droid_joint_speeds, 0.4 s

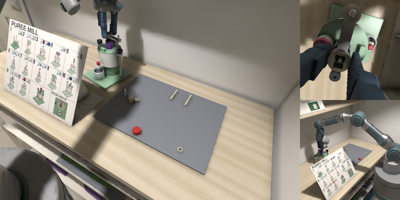R joints -21 47 63 2 72 -62, 669 251 211, -3 2 -100, -99 13 4, 32. Torso joints 234. Base. Camera 113 -322 546, 64 36 -68, 54 -84 6

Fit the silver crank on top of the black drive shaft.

[0.00, 0.02, 0.02, 0.00, -0.04, 0.00, 0.75, 0.000, 0.000, 0.000, 0.000]
